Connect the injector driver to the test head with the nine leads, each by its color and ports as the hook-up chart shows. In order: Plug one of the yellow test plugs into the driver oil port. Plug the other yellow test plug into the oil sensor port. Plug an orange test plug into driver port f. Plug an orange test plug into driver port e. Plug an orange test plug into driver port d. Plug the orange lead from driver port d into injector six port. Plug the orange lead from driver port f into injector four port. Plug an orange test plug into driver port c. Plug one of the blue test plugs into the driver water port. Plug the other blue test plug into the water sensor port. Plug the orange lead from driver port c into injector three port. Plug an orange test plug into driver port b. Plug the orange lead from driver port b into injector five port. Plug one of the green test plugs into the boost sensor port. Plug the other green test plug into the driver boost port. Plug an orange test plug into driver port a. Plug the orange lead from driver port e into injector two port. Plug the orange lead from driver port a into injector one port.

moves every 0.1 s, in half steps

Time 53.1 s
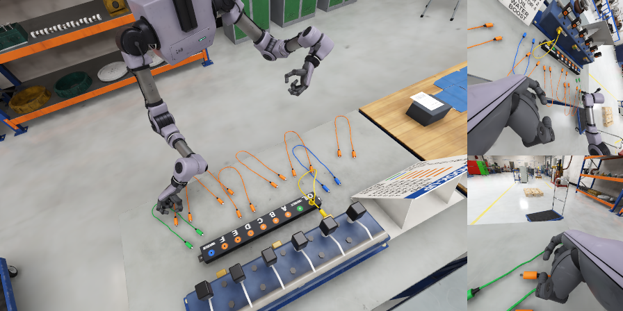C552 R405715344505585448400507502013t516527608i523565609m505544574r489540566l473538560e392675441 L535655456403518482474430567012t515473608i523434609m505457574r489460566l473463559e528659544

hold
R503518480500494500500
R507536463500490500500
R506536467
R503528486
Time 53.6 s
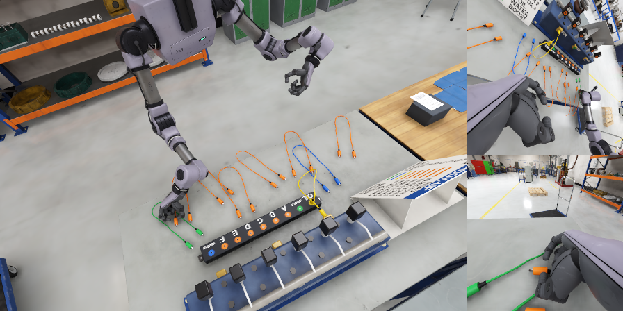C552 R406721339507585448400507498013t516527608i523565609m505544574r489540566l473538560e393674438 L535655456403518482474430567012t515473608i523434609m505457574r489460566l473463559e529659544

R500522496
R500516500
R500510500
R500506500
hold
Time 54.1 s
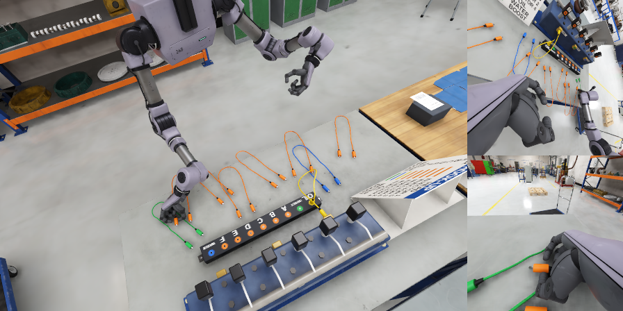C552 R406724339507585448400507498013t516527608i523565609m505544574r489540566l473538560e394673437 L535655456403518482474430567012t515473608i523434609m505457574r489460566l473463559e528659544

hold
Rt500501500
R500506500
R500508500
hold
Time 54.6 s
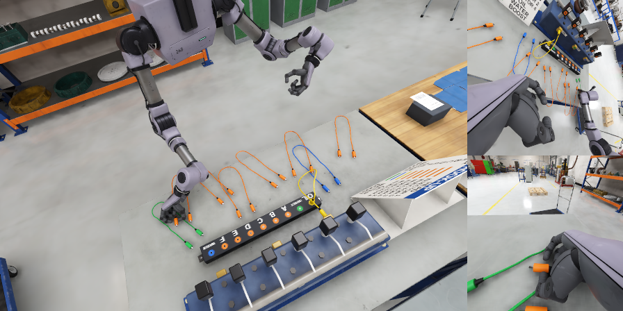C552 R407724338507585448400507498012t516527608i523565609m505544574r489540566l473538560e394673437 L535655456403518482474430567012t515473608i523434609m505457574r489460566l473463559e528659544

R500508500
Rt499500501
Rr500500501
hold
Rt500502501i500497501
